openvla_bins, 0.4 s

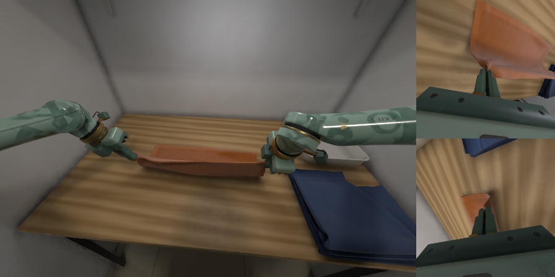R 198 83 496, 3 47 88, -8 88 -46, 3. L -268 62 526, 39 56 73, 92 -23 -32, 4. Base. Head 5 41. Camera 1309, 0 -75 -66

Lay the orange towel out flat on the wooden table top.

127 156 127 125 128 128 0 126 156 127 124 128 128 13 128 128 128 128 128
